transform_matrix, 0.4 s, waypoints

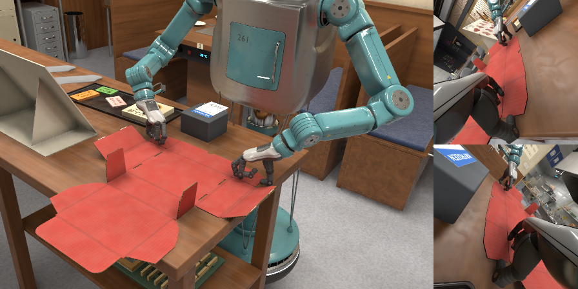R 418 -166 0, 9 7 -99, 42 90 10, 31, tips 14 15 107, 16 77 108, 6 43 74. L 418 186 0, 9 -6 -99, -42 90 -10, 30, tips 14 -15 108, 16 -77 108, 6 -44 75. Base. Camera 1260 602 630, -74 -47 -48, -57 82 6
right matrix: -0.904 0.417 0.092 0.418 0.423 0.903 0.067 -0.166 -0.055 0.099 -0.994 0.000; gripper: 0.031; thumb: 0.014 0.015 0.107; index: 0.016 0.077 0.108; middle: 0.006 0.043 0.074
left matrix: -0.904 -0.416 0.094 0.418 -0.422 0.904 -0.062 0.186 -0.059 -0.096 -0.994 0.000; gripper: 0.030; thumb: 0.014 -0.015 0.108; index: 0.016 -0.077 0.108; middle: 0.006 -0.044 0.075
base: 0.000 0.000 0.000

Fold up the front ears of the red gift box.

right matrix: -0.899 0.398 0.184 0.419 0.436 0.856 0.279 -0.154 -0.046 0.331 -0.943 0.033; gripper: 0.027; thumb: 0.018 0.019 0.106; index: 0.015 0.076 0.108
left matrix: -0.898 -0.401 0.183 0.418 -0.438 0.858 -0.269 0.174 -0.049 -0.322 -0.945 0.034; gripper: 0.026; thumb: 0.017 -0.018 0.106
